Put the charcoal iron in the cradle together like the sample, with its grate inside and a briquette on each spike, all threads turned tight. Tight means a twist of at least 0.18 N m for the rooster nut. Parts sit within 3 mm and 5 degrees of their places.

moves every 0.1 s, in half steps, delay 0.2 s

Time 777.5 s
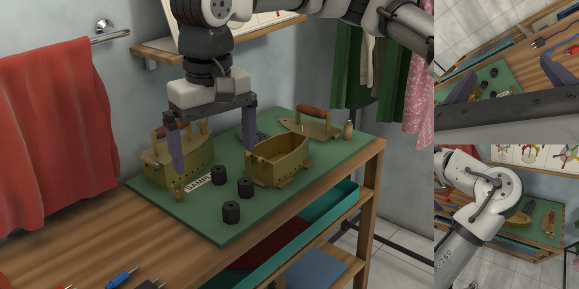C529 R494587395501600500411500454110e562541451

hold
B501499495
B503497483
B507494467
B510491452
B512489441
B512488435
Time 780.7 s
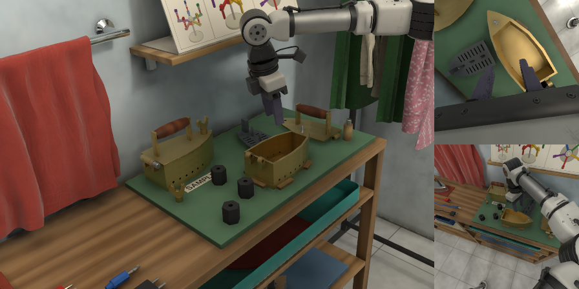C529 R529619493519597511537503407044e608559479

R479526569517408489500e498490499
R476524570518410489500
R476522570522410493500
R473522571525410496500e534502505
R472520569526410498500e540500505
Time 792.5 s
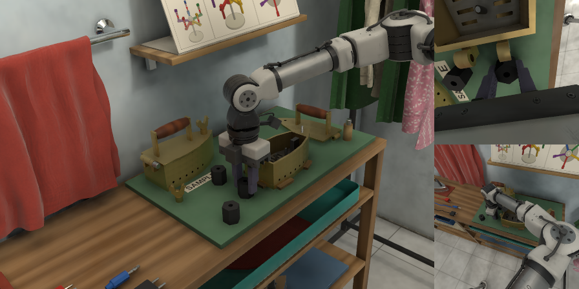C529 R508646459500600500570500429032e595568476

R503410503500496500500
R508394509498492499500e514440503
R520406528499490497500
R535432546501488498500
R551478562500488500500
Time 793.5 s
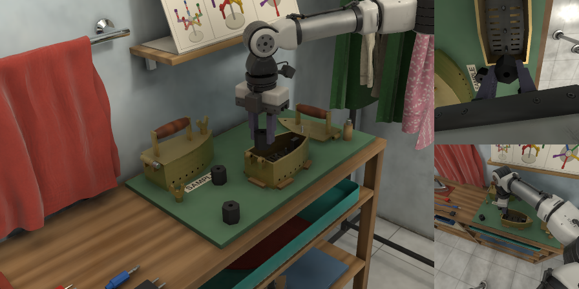C529 R521624474500600499579500439032e610556479

hold
hold
R499518497
R497534497
R497536497500502500500
R499526497500506500500
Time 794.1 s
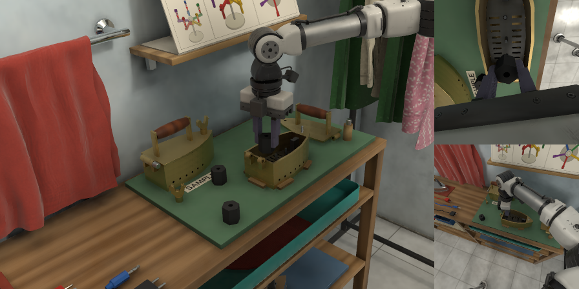C529 R523628476500600500580500440032e612558479

R500526500500510500500
R500530500500514500500e495508502
R500532500500514500500
R500526500500512500500
R500516500500508500500
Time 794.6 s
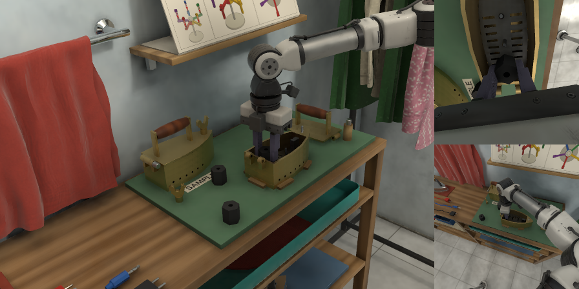C529 R522636475500600500575500434032e611563479

R500504500500504500500
hold
hold
R500500500500500500510
R500500500500500500508
hold
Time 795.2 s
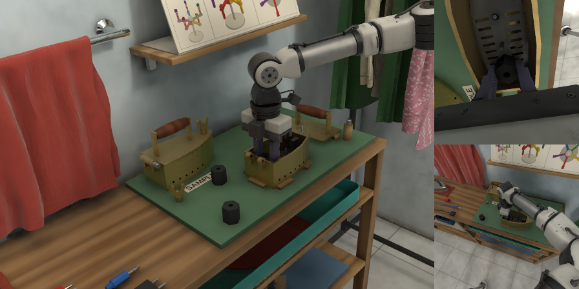C529 R522640475500600500571500430032e611564479

hold
R500496500
R500480500
R498460499
R492448499
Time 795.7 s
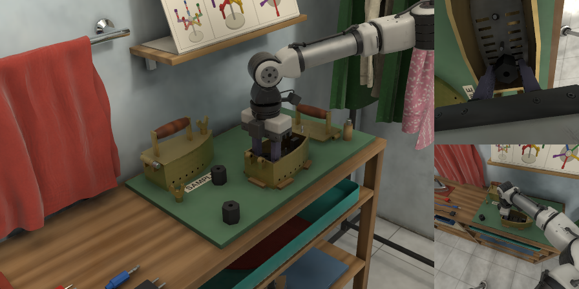C529 R522639475500600500571500430040e611564479

R482444498502498501500e486472497
R456452498503496503500e464474494
R430464495504494506514e443480489
R412488493506494506500
R407512494508494507500
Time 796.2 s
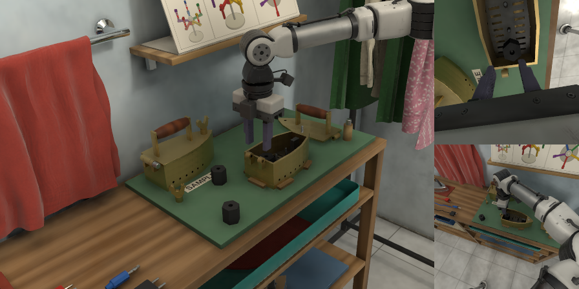C529 R515626475498600502572502431040e607558478

R420536498510494508500
R440554503508494507500e455524484
R460552505506494506500
R477538505505496504500
R490520503503498503500
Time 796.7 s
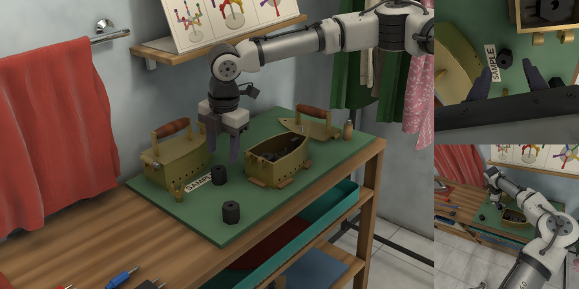C529 R495633475492599508576511436054e590561474

hold
hold
R500500500
R500504500
R498520499496502494500
R498538499489502490500
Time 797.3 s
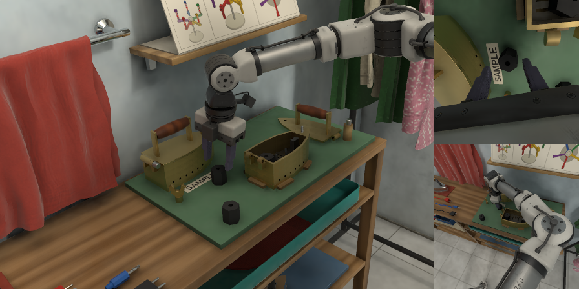C529 R493637475491599510577514437054e588564473

R498544499486502487500
R500536500487502489500
R501520498492500493500
hold
hold
